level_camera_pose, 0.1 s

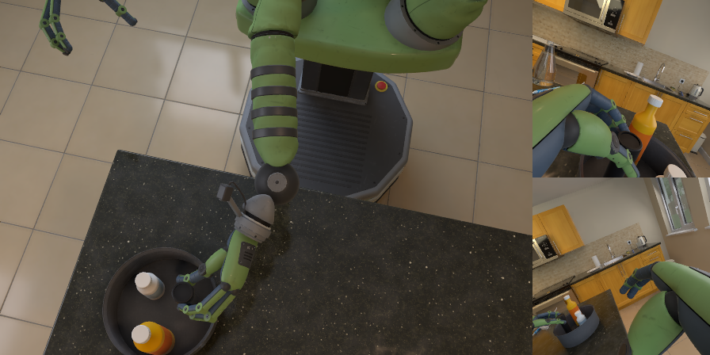R -320 801 607, 45 49 -74, -74 -27 -62, 118, tips 15 -28 141, 23 110 144, 6 110 144. L -150 921 146, -78 54 -32, -22 24 95, 38, tips 14 -13 147, 24 -68 144, 6 -66 143. Camera 1033, -1 93 37, 100 1 0
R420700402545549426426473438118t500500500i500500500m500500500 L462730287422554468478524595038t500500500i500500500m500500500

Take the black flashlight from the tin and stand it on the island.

L462719289422554469478524595023t501489501i499510497m500504499
